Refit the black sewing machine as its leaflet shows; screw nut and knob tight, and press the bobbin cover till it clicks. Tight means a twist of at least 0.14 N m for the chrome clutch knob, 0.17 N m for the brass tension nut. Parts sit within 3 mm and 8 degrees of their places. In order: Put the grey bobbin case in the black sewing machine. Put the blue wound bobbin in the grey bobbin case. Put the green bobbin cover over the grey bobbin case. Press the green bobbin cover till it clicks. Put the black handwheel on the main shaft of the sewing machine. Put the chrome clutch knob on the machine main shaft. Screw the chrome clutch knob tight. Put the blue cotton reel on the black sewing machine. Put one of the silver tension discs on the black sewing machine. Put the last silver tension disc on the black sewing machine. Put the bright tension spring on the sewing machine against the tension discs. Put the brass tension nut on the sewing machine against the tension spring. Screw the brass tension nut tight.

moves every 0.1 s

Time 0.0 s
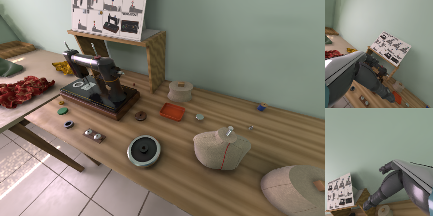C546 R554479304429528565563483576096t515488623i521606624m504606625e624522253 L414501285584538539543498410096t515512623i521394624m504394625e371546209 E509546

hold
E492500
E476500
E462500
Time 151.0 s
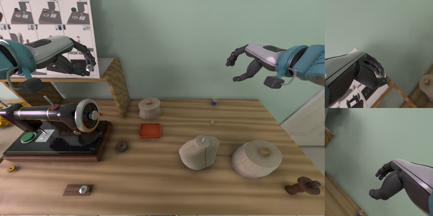C546 R564552346486586550485448584042t515519624i523576626m507575625e632539257 L443544338518581555474558423020t515472625i523435626m506437625e370534250 E500546

R517540536488515504500t500499500m500500501
R517540536488515503500t500499500
R517539536488515503500m500501500
R517539536488515503500e482506528
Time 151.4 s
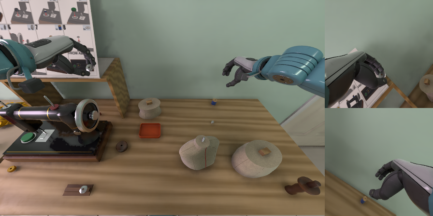C546 R572569361490593536507464593042t515518624i523575626m507575626e626543268 L443544338518581555474558423020t515472625i523435626m506437625e370534251 E500546

R517539537489515503500e480506528
R517539537489515503500e476507530
R517540537488515504500
R517540536489515504500
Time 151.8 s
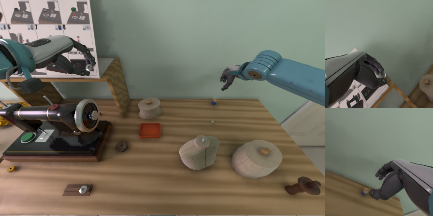C546 R579586376492597521528482594042t515518624i523575626m507576625e616545280 L443544338518581556474558423020t515472625i523435626m506437625e370534251 E500546

R517540535489515503500
R516539533489515503500
R512540526492511502500
R508540519495507501500
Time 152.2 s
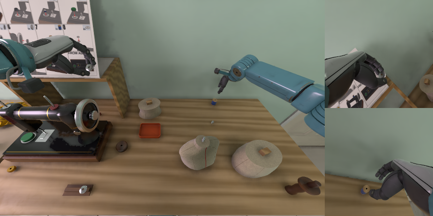C546 R585601387490599508546497589042t515518624i523575626m507576625e600551292 L443544338518581555474558423020t515472625i523435626m506437625e370534251 E500546

R505540510
R502536504
R501523501
hold
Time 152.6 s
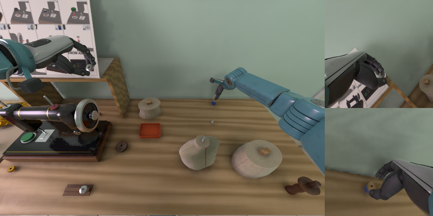C546 R586617390490599506549500587042t515518624i523575626m507576625e593557295 L443544338518581555474558423020t515472625i523435626m506437625e370534251 E500546

hold
hold
R500500500500501500500
hold
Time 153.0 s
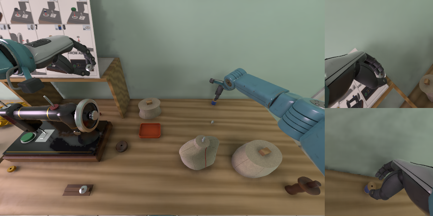C546 R586617391490599506550500587042t515518624i523575626m507576625e593557295 L443544338518581556474558423020t515472625i523435626m506437625e370534251 E500546

hold
R500509500
R500518499
R500521499
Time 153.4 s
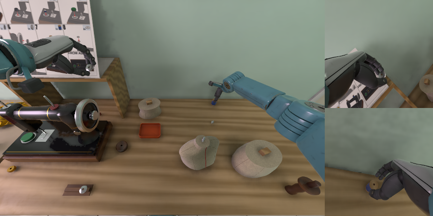C546 R586622390490599506550500587042t515518624i523575626m507576625e591559295 L443544338518581555474558423020t515472625i523435626m506437625e370534250 E500546

R500517500
R500516500
R499515500
R500510500
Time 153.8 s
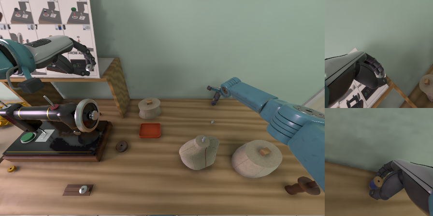C546 R586628390490599506550500587042t515518624i523575626m507576625e588563295 L443544338518581555474558423020t515472625i523435626m506437625e370534251 E500546

hold
R500500500
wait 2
Rt500505500i500494500m500494500
Rt500511500i500489500m500488500
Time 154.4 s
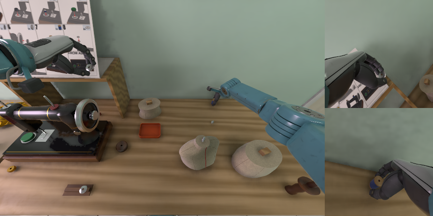C546 R586629390490599506550500587037t515520624i523572626m507573626e588563296 L443544338518581556474558423020t515472625i523435626m506437625e370534251 E500546

Rt500511500i500489500
Rt500503501i500494500m500494500
Rt500499500i500499499m500499499
Rt501504499i500498499m500498499
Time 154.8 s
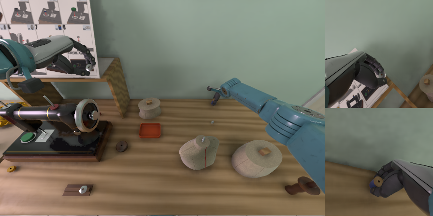C546 R587629390490599506550500587026t515524625i524565625m507565625e588563296 L443544338518581556474558423020t515472625i523435626m506437625e370534251 E500546

Rt501509497i500497499m500497498
Rt501511497i500496499m499496498
Ri499495499
Ri499494499m500494499
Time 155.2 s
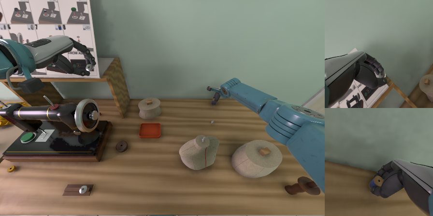C546 R587629390490599506550500587023t515527624i524565625m506565625e588563296 L443544338518581555474558423020t515472625i523435626m506437625e370534251 E500546

hold
Rm500495499
hold
R500497500
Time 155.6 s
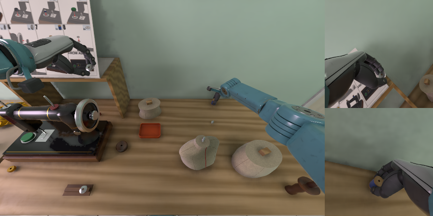C546 R586629390490599506550500587023t515527624i524565626m506565626e588563295 L443544338518581555474558423020t515472625i523435626m506437625e370534251 E500546

R500486500e509490500
R499473499500499500500e516484498
R498466495502498499500e525483493
R495464489503496499500e533484487
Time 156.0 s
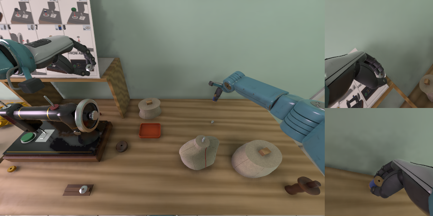C546 R586618389491599508548497588023t515527624i524565626m506564626e594558294 L443544338518581556474558423020t515472625i523435626m506437625e370534251 E500546

R491461480506492498500e542484480
R487459472509488498500e545486474
R485456468510487498500e542485470
R484456467510487497500e535486471
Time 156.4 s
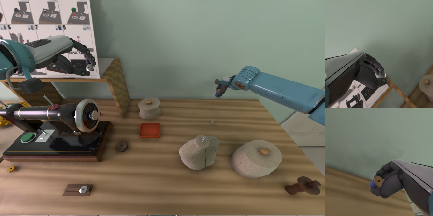C546 R580600378492598520533484593023t515527624i524565626m506564626e612552284 L443544338518581556474559423020t515472625i523435626m506437625e370534251 E500546

R484456468510486497500e529486473
R484457468510486497500e526486473
R485456468510486497500
R485457468510486497500
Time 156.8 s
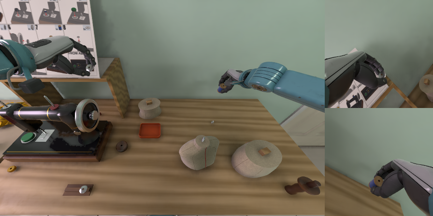C546 R574582365492594533514468594023t515527624i524565626m506564626e623546273 L443544338518581555474558423020t515472625i523435626m506437625e370534251 E500546

R485456469510486497500
R485456468510487497500
R485456469510487497500
R485457469510486497500
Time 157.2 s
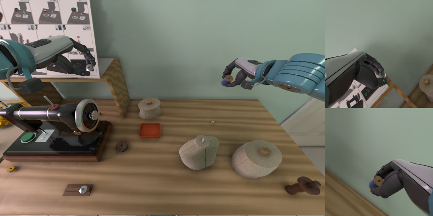C546 R568564352489589545495454589023t515527624i524565626m506564626e629542263 L443544338518581556474558423020t515472625i523435626m506437625e370534251 E500546

R485457469510486497500
R485457469510487497500
R487461473509488498500
R489469478507490498500
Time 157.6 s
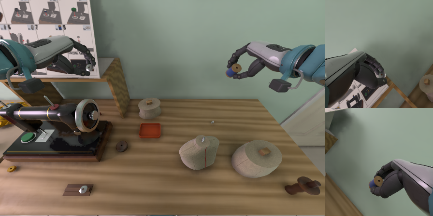C546 R562548341484583554479444580023t515527624i524565626m506564626e633538254 L443544338518581556474558423020t515472625i523435626m506437625e370534251 E500546

R494483488504494499500
R498494496
hold
hold
hold
